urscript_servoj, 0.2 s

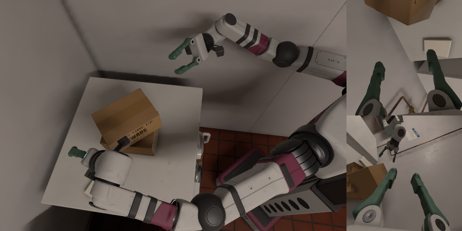R joints 92 -12 34 101 -61 60, 503 289 1179, -18 98 12, 57 0 82, 36. L joints 20 96 49 -92 69 -99, 437 672 1076, 57 32 -76, -67 -36 -65, 100. Torso joints 678. Camera 141 561 1700, 38 -26 -89, -60 -80 -3
servoj([1.6034, -0.2173, 0.5991, 1.7623, -1.0713, 1.0530]) # right
rq_move(164) # right
servoj([0.3539, 1.6717, 0.8582, -1.6115, 1.1956, -1.7259]) # left
rq_move(0) # left
set_torso([0.678])

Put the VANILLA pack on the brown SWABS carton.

servoj([1.6057, -0.2172, 0.5951, 1.7643, -1.0709, 1.0506]) # right
servoj([0.2273, 1.6437, 0.8137, -1.4440, 1.0647, -1.5958]) # left
